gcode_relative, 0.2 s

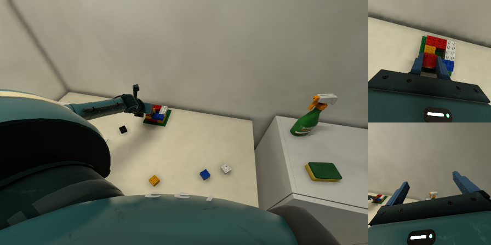R 456 -237 1380, 89 45 -7, 45 -84 30, 110. L 508 537 818, 62 22 -76, 34 -94 1, 30. Base. Head 33 48. Camera 95 43 1400, 56 37 -74, 55 -84 0

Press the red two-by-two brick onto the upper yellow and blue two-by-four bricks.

T2 G91 G1 X0.3 Y-0.6 Z-3.8 A0.0 B0.0 C0.0 S0.0
